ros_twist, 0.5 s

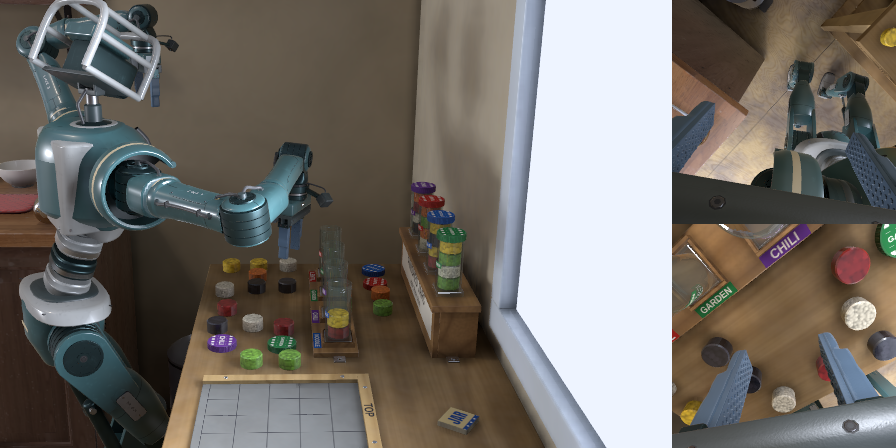R 357 -308 157, -4 4 -100, -78 -63 0, 57. L 241 258 414, 0 0 -100, 0 -100 0, 110. Base. Camera -446 -1796 761, 50 81 -31, 85 -52 2

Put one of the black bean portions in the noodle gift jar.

right_twist: {linear: {x: -0.011, y: 0.220, z: -0.095}, angular: {x: -0.06, y: -0.05, z: -0.16}}
right_gripper: {position: 0.057}
left_twist: {linear: {x: 0.000, y: 0.000, z: 0.000}, angular: {x: 0.00, y: 0.00, z: 0.00}}
left_gripper: {position: 0.110}
cmd_vel: {linear: {x: 0.000, y: 0.000}, angular: {z: 0.000}}
